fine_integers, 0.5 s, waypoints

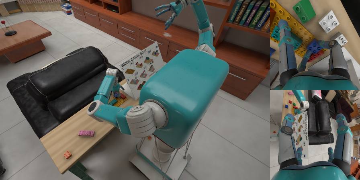R 356 -307 504, 48 69 -54, 82 -58 0, 126, tips 0 -73 123, 72 0 123, 0 72 123, -72 0 123. L 462 59 29, 0 0 -100, 100 -6 0, 25, tips 0 18 122, 84 0 118, 0 -20 122, -76 0 122. Base. Camera -119 489 858, 45 -50 -74, -76 -65 -2
35550,-30674,50418,-21568,-11140,-11692,12610,0,-7257,12321,7237,0,12328,0,7237,12328,-7240,0,12327,46188,5886,2887,-22841,-21524,47,2487,0,1816,12243,8378,0,11835,0,-2012,12233,-7624,0,12166,0,0,0

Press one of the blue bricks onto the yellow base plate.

35538,-30673,50419,-21570,-11138,-11688,12610,0,-7253,12323,7235,0,12329,0,7235,12329,-7235,0,12329,46144,5931,1692,-22832,-21520,43,1021,0,-648,10668,8468,0,11806,0,1305,9960,-7631,0,12160,0,0,3
